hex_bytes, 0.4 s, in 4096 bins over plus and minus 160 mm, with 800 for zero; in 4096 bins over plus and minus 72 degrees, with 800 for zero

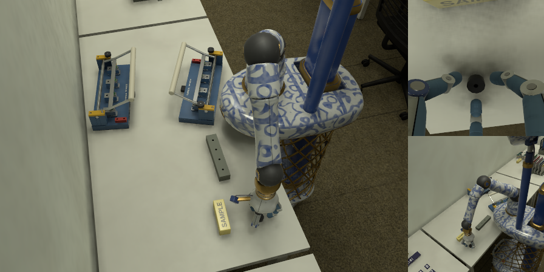R 179 1131 568, 1 100 0, 44 0 90, 46, tips 0 -31 147, 27 16 147, -27 16 147. Base. Camera 1158, 0 78 62, 100 0 0

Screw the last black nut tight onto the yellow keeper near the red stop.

803805858800800800AD8800800800800800800800800800800800800
